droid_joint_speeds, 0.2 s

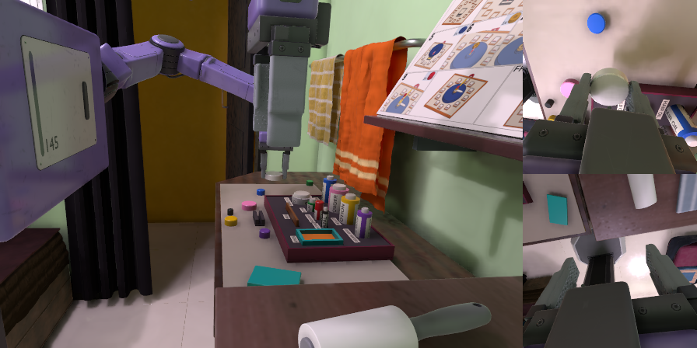R joints 151 46 54 119 -19 -101 89, 390 -167 297, 0 0 -100, 0 -100 0, 94. L joints 131 63 33 95 83 83 -99, 503 417 97, -1 1 -100, 99 -10 -1, 50. Torso joints 683. Base. Camera 330 -499 333, 14 96 -25, 99 -14 4

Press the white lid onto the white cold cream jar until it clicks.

[0.00, 0.00, 0.00, 0.00, 0.00, 0.00, 0.00, 0.00, -0.42, -0.63, 0.35, -0.38, 0.33, -0.09, 0.21, 0.57, 0.000, 0.000, 0.000, 0.00]
